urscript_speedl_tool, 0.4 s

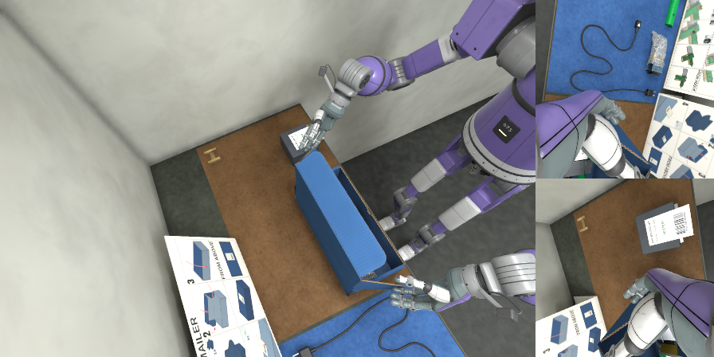R 39 741 492, -52 16 -84, -19 94 29, 88, tips 15 -4 125, 21 98 126, 4 98 125, -13 99 122. L 220 742 78, -97 16 19, -8 -94 34, 88, tips 15 5 125, 21 -98 125, 4 -98 125, -13 -99 122. Base. Camera 1020, -9 89 45, 99 10 0

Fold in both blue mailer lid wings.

speedl(in_tool([-0.005, -0.005, 0.063, -0.21, -0.47, 0.42]), a=5) # right
rq_move(22) # right
set_thumb([0.000, 0.000, 0.000]) # right
set_index([0.000, 0.000, 0.000]) # right
set_middle([0.000, 0.000, 0.000]) # right
set_ring([0.000, -0.002, 0.001]) # right
speedl(in_tool([-0.004, 0.005, 0.064, 0.22, -0.48, -0.42]), a=5) # left
rq_move(20) # left
set_thumb([0.000, 0.000, 0.000]) # left
set_index([0.000, 0.000, 0.000]) # left
set_middle([0.000, 0.000, 0.000]) # left
set_ring([0.000, 0.000, 0.000]) # left
set_base([0.000, 0.000, 0.000])
